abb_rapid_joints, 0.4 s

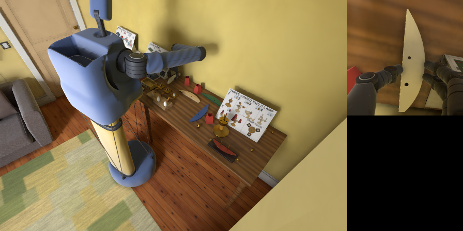R joints 81 20 -105 84 -69 -7 66, 809 -38 852, 0 4 -100, 4 100 4, 44, tips 0 -16 177, 15 50 178, -15 51 178. Torso joints 853. Base. Camera -588 -1023 2082, 55 39 -74, 58 -82 0
MoveAbsJ [81.0,19.8,-105.2,84.0,-69.2,-7.0,66.3], vmax, fine, tool0;
g_MoveTo 43.9;
Set_thumb [0.0,-15.7,177.1];
Set_index [15.2,50.3,178.2];
Set_middle [-15.2,50.9,178.4];
Set_torso [853.3];
Set_base [0.0,0.0,0.0];

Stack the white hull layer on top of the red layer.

MoveAbsJ [81.4,19.8,-104.9,84.2,-69.8,-6.6,66.6], vmax, fine, tool0;
g_MoveTo 29.1;
Set_thumb [0.0,1.7,169.2];
Set_index [15.2,36.3,177.2];
Set_middle [-15.2,31.9,176.4];
